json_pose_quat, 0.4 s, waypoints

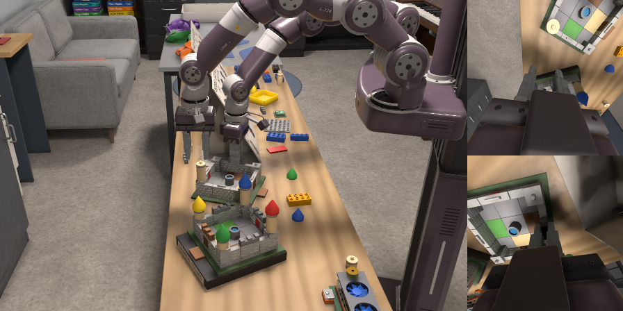R 477 123 67, 0 0 -100, -5 -100 0, 12. L 528 323 183, 1 0 -100, -97 -25 0, 34. Base. Camera 154 1337 770, 23 -84 -48, -97 -26 0
{"right": {"position": [0.477, 0.123, 0.067], "rotation": [0.000, 1.000, -0.026, 0.002], "gripper": 0.012}, "left": {"position": [0.528, 0.323, 0.183], "rotation": [0.000, -0.791, 0.612, -0.003], "gripper": 0.034}, "base": [0.000, 0.000, 0.000]}

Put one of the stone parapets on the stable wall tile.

{"right": {"rotation": [0.001, 1.000, -0.026, 0.001], "gripper": 0.028}}
